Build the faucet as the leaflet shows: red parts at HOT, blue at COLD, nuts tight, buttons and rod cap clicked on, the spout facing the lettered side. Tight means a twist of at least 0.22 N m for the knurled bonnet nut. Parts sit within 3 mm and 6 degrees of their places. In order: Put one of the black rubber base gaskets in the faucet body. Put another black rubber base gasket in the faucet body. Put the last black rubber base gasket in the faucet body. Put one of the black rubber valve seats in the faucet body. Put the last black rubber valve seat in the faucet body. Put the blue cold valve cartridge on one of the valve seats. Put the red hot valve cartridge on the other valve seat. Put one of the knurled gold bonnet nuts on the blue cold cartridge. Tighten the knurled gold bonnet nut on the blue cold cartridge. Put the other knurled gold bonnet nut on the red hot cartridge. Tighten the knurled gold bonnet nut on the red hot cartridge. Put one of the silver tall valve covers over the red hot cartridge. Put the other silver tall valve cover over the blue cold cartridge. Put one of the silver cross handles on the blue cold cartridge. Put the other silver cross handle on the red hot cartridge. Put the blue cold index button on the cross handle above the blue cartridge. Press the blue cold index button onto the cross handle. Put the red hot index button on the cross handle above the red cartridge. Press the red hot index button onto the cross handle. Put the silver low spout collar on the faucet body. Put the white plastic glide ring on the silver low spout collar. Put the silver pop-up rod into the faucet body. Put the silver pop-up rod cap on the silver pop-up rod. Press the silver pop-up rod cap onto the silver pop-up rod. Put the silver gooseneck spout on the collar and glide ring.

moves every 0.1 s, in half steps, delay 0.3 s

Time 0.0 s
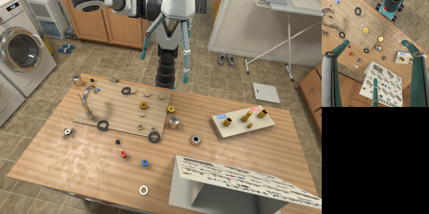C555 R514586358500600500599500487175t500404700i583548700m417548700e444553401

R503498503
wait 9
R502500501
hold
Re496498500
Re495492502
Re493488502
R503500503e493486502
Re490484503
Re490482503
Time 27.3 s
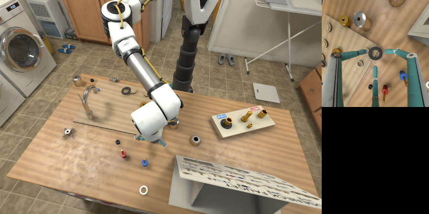C555 R501664327506595530477530407065t500461699i534520699m466519699e468571391

R498544516
R500528511
hold
hold
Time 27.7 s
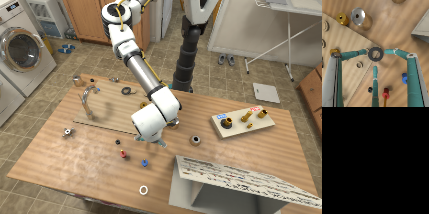C555 R500669329506595530477530407065t500461699i534520699m466519699e468573392

hold
Rt500502501i499499501m502499501
Rt500508501i494496501m507496501
Rt500512500i490495501m510495500
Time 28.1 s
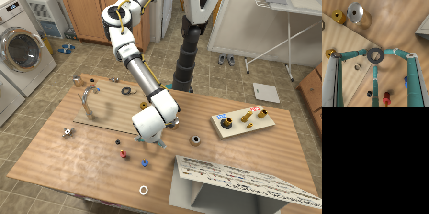C555 R500673330506595529477530407065t500461699i533519699m466519699e468574392

Rt500513500i490495501m511494500
Rt500502500i499500500m501500500
Rt500506498i495497498m505497498
Rt500510497i489493496m511494496
Rt500513497i486492496m514492496
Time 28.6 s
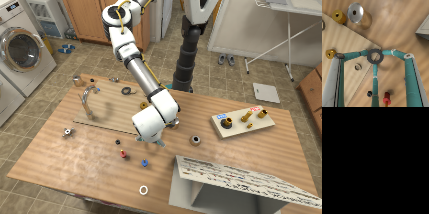C555 R500672330506595529477530407051t500467700i528516700m473515700e468574392

hold
Ri487492497m512493497
R501500503
R501498503
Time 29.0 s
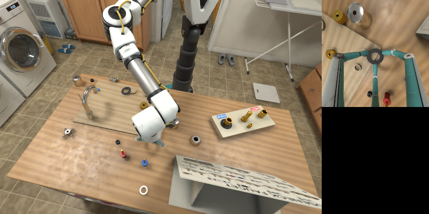C555 R500673330506595530477531407050t500468699i527515699m474515699e468575392

Re501494498
R501496503
R501494503
hold
R501492503
R501488503
R501484503
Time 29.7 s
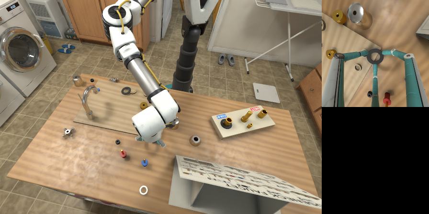C555 R500673330506595530477531407049t500468699i527515699m474515699e468574392

R501478503i487491496
R501470503
R503460503
R502456505
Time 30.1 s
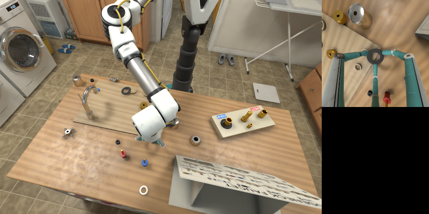C555 R500671330506595530477530407049t500469699i527516699m474515699e468574392

R502466505
hold
R501490503
hold
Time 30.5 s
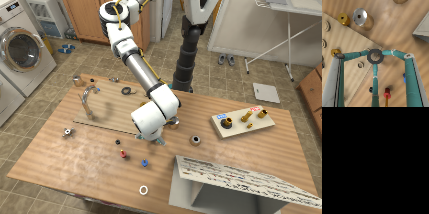C555 R500667330506595529477530407049t500469699i527515699m474515699e466572393

R501496503
hold
R512492507498500499500
R532480510e503488497
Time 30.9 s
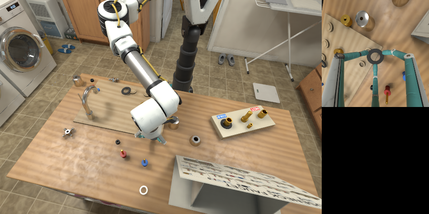C555 R500664330506595529477530407049t500469699i527515699m474515699e466571393

R564470518494498500500
R600466525491496501500
R627468532489492502500
R641470535490492503500
R646472537491492501500e538494480
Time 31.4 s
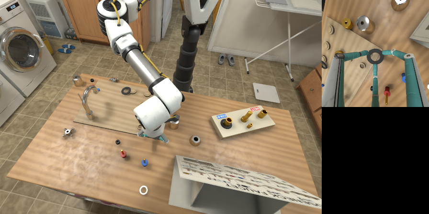C555 R504662331506596529478529407049t500469699i527515699m474515699e465569393

R649472536489492500500e549492474
R648472538489492500500i488490496m512492497e550492476
R648470538489492500500e559496474
R648472538489492500500e569494471
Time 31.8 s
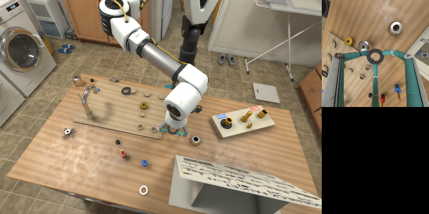C555 R525658335504597523481523405049t500469699i527515699m474515699e469568391

R648470538489492500500
R648472538489492500500
R646472537489494500500
R646472537489494500500
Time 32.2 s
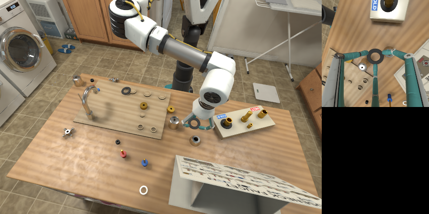C555 R548654340502598517485518403049t500468699i528515699m474515699e478566387

R646472537487492499500e600490479
R648472538487492499500e605486483
R648472538487492499500
R646472537489492500500
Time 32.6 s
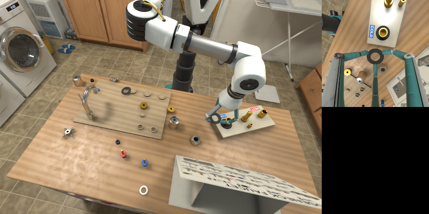C555 R572650345501599512489512401049t500468699i528515699m474515699e492566382

R640474537489492500500
R621482531489494500500
R589498524i487492496m511491497
R554510514
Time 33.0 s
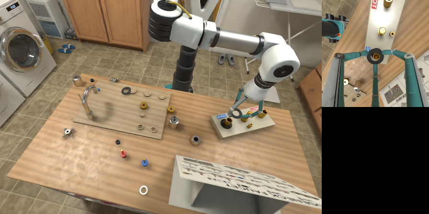C555 R595646350500600505494505400049t500468699i528515699m474515699e510564379

R527514508498498499500
hold
R503504503
hold
